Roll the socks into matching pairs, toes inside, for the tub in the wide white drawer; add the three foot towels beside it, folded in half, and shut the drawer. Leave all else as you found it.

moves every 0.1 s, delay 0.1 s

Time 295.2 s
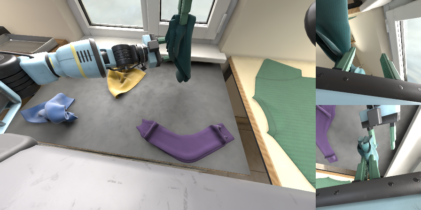C557 R516530345501600500466500594005e555501284 L517554361594500534471450581060e401544302 E509557

hold
hold
hold
hold
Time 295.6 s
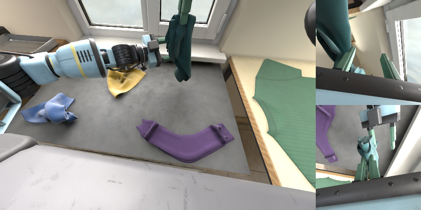C557 R516530345501600500466500594005e555501284 L517554361594500534471450581060e401544302 E509557

hold
hold
hold
hold
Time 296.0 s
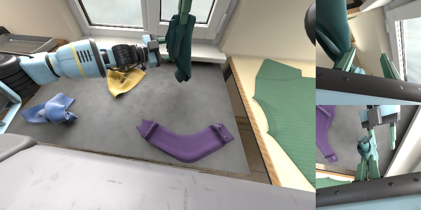C557 R516530345501600500466500594005e555501284 L517554361594500534471450581060e401544302 E509557

hold
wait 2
R500501501
R500503503
R499506506
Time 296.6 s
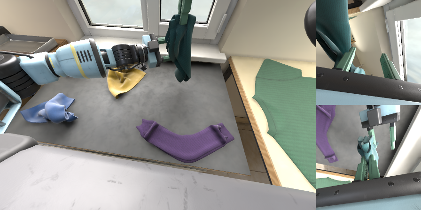C557 R516530346500600500466500594005e555502285 L517554361594500534471450581060e401544302 E509557

R498507507
R498508508500501500500
R499508508
R500506506
